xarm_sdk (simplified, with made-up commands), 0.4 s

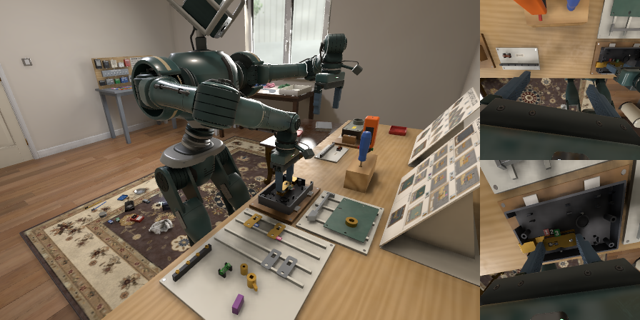R 370 -7 39, 0 0 -100, 1 -100 0, 60. L 401 237 246, -1 0 -100, -22 -98 0, 110. Base. Camera 699 -649 454, -57 71 -42, 79 61 -3
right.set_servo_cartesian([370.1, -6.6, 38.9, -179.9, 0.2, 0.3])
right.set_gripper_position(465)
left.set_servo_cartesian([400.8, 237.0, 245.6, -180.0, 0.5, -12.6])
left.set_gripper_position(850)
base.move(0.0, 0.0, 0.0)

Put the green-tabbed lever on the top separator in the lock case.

right.set_servo_cartesian([370.1, -6.6, 31.0, -179.9, 0.2, 0.3])
right.set_gripper_position(388)
base.move(0.0, -0.1, 0.0)
